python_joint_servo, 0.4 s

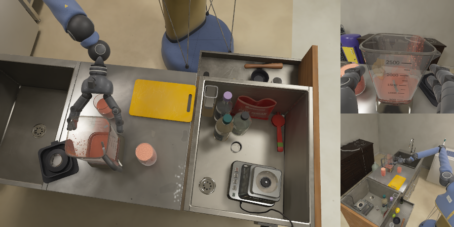R joints 72 124 -81 130 -19 -43 -156, 488 -876 1083, 71 -62 -33, -66 -75 0, 150, tips 0 -87 177, 15 85 178, -15 85 178. Torso joints 601. Camera 914 -792 2041, -30 15 -94, 60 80 -6
arm.servo_j([1.251, 2.171, -1.410, 2.268, -0.335, -0.745, -2.716])
arm.gripper.move(0.150)
arm.move_thumb(0.000, -0.087, 0.177)
arm.move_index(0.015, 0.085, 0.178)
arm.move_middle(-0.015, 0.085, 0.178)
torso.move(0.601)

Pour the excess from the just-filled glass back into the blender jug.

arm.servo_j([1.256, 2.296, -1.436, 2.392, -0.338, -0.708, -2.706])
arm.gripper.move(0.128)
arm.move_thumb(0.000, -0.075, 0.177)
arm.move_index(0.015, 0.074, 0.178)
arm.move_middle(-0.015, 0.074, 0.178)
